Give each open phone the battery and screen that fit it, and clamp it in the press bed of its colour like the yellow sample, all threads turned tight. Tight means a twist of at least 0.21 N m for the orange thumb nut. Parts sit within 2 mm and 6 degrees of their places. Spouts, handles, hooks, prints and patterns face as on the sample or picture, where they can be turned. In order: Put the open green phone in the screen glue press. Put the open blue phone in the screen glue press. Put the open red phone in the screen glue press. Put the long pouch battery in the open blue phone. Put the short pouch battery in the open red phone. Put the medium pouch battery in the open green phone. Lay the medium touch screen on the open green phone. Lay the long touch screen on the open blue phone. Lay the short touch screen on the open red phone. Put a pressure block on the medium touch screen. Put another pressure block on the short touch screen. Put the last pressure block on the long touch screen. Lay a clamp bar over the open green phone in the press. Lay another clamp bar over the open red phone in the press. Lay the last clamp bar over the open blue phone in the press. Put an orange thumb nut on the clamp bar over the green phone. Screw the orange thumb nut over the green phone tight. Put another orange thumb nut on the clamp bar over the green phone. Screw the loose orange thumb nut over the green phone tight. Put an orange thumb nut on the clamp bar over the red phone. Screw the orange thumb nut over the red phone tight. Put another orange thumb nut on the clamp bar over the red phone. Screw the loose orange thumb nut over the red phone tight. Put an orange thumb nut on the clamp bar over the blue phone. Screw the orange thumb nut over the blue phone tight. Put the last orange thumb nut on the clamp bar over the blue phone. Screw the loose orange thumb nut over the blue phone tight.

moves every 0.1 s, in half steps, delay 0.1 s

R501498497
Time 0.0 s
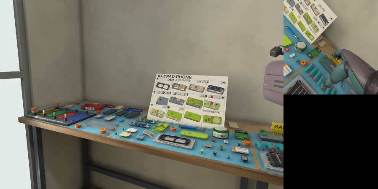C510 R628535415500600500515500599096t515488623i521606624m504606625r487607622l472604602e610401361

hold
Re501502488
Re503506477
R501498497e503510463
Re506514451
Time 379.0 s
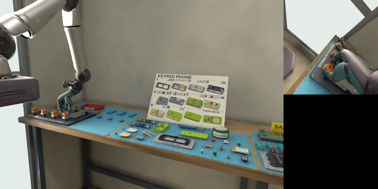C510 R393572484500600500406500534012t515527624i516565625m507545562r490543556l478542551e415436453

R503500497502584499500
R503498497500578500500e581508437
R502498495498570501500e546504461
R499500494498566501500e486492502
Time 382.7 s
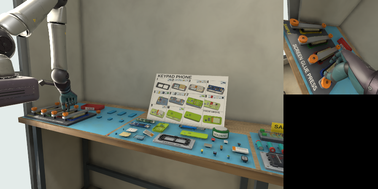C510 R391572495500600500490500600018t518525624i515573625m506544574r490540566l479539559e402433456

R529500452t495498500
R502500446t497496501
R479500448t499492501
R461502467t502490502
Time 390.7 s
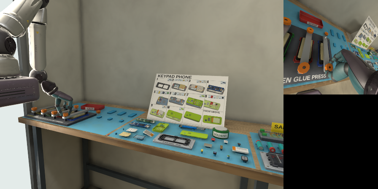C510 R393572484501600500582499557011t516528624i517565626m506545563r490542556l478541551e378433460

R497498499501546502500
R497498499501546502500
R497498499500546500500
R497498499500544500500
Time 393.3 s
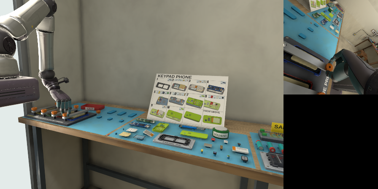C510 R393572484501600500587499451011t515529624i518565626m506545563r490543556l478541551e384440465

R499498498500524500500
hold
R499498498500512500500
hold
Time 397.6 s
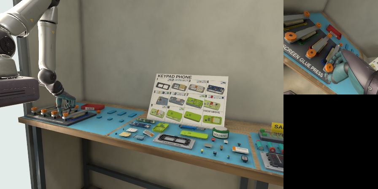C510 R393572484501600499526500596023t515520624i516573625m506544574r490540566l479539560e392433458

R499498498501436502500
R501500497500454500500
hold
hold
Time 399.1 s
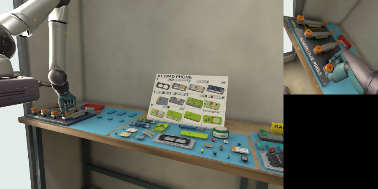C510 R393572484500600500492500600015t515525624i516568625m506544574r490540566l479539560e406433454

R501498497500510500500t500499500i500495500
R501498497500520500500t500504499i500496499
R499498498500528500500t501515496i502485495m500500498r500500498l500500498
R501498497500538500500t502526491i503476490m500500497r500500497
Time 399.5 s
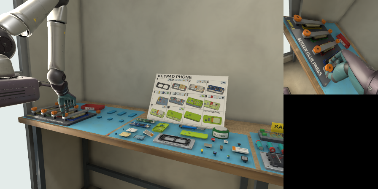C510 R393572484500600500498500600013t515526624i516566626m506544574r490540566l479539559e404433455

R501498497500542500500t503528490i504473489m500500497l501500497
R501498497500544500500t504529490m500500497r500500497
R501498497500546500500t506528490m500500497r500500497l501501497
R501498497502546499500i504474489m500500497r500500497
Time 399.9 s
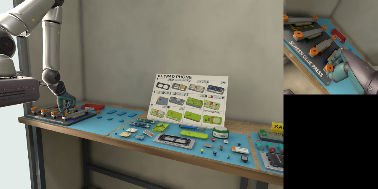C510 R393572484500600500519500598011t512528624i516564625m506544570r490540562l479539556e398433457

R501498497502546499500t508528490m500500497r500500497l500500498
R501498497500546500500t509528490m500500497r500500497l500500498
R501498497500542500500
R501498497500534500500t512528490i500474489m500500497r499501498l500501498
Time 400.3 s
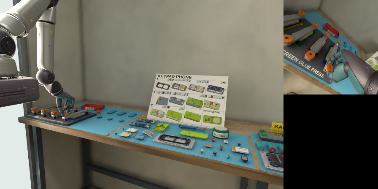C510 R393572484500600500542500591009t509529623i520563625m506544566r491540559l479540553e390433459

R501498497500526500500
R500498496500520500500t515528490m500501498
R502498495499518498500t517528489r500501499l500501499
R500498496499518498500
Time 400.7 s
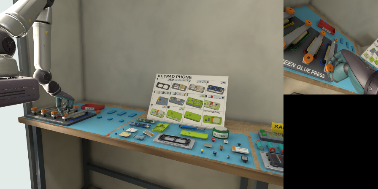C510 R393572484500600500554500584009t507529623i520563625m506545563r490541557l479541552e385433460

R501498497500518500500t518528489r500501499
R501498497500518500500
R501498497500516500500t519528489r500502499
R501498497500516500500
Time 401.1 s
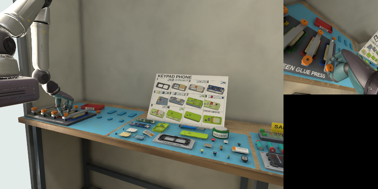C510 R393572484500600500561500579009t508529623i520563625m506545563r490542556l478542551e382433460

R501498497500498500500t521528489
hold
hold
hold
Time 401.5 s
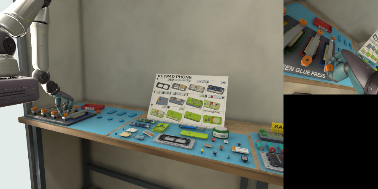C510 R393572484500600500561500579010t510529623i520564625m506545563r490543556l478542551e381433460

hold
Rt512521494i500478492
Rt504506499i499494498
Rt500499500i500501500
Rt501497500i500503500
Rt502494500i500505500m500500501
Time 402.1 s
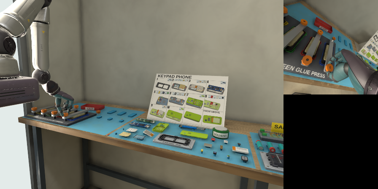C510 R393572484500600500561500579012t509528624i520565625m506545563r490543556l478542551e382433460

Rt504491500i499509500m500499505r500499502l501498503
Rt504494500i497508500m500500506r500498506l500498505
Rt503498501i496503500m500500506r500498504l500499504
Rm500500505r500499506l500500502
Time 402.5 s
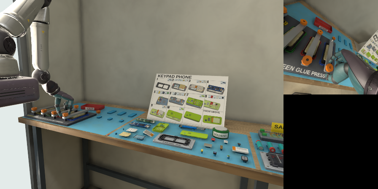C510 R393572484500600500561500579024t513519624i519574626m506544567r490542558l479540554e382433460

Ri498499500m500499505r500499505l500500502
R501496497t501501500
R501488497l500500502
R503476501r500500501
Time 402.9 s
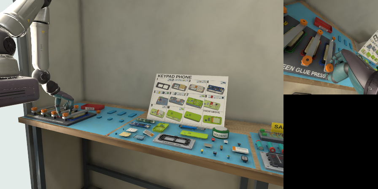C510 R393572484500600500561500579023t514520625i515573625m506544574r490540565l478540557e382433460

R512458517500494500500l501500502
R525446537501486502500
R544450568501474502500
R559462592500464500500
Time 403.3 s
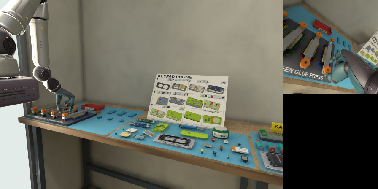C510 R394567486500600500559500580023t515520624i515574625m506543574r490540566l479540559e382428455

R570478605500456500500
R573488607500452500500
R572492606500450500500
R573496603502448499500
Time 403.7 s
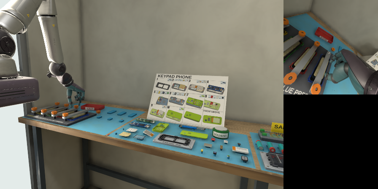C510 R403563501499600500542500591023t515520624i515574625m506543574r490540566l479540559e392426452

R571496604502448499500
R572500606502448499500
R575504611502450499500
R574512609503454501500
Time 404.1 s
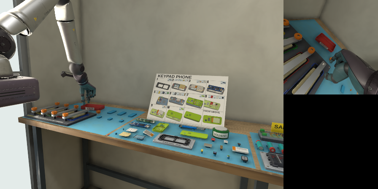C510 R413563517500600499515501599023t515520624i515574625m506543574r490540566l479540559e411432450

R566520591503464501500
R550528567503476501500
R531528539
R514526520
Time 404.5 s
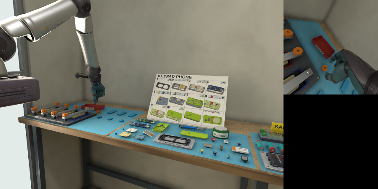C510 R423566532500600499494501600023t515520624i515574625m506543574r490540566l479540559e431446448

hold
hold
hold
hold
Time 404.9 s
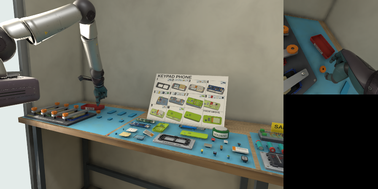C510 R425569535500600500491500600023t515520624i515574625m506543574r490540566l479540559e434451449

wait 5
R499508498
R497520499500498500500
R497542499
R497558499
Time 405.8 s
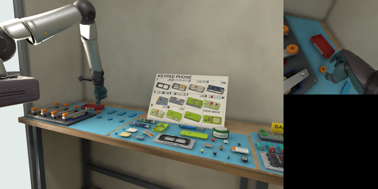C510 R425570535500600500491500600023t515520624i515574625m506543574r490540566l479540559e434452450

R497562499
R499554498
R499538498
R499526498
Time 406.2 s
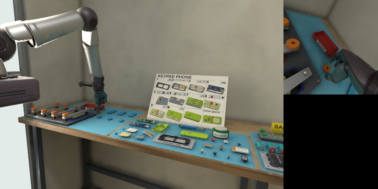C510 R425579536500600500491500600023t515520624i515574625m506543574r490540566l479540559e435458453

hold
R499506498
hold
hold
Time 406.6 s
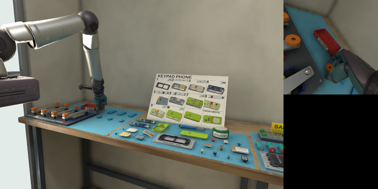C510 R425582536500600500491500600023t515520624i515574625m506543574r490540566l479540559e436461454

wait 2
Rt500505500i500495500
hold
Rt500505500i500495500
Rt500505500i500495500
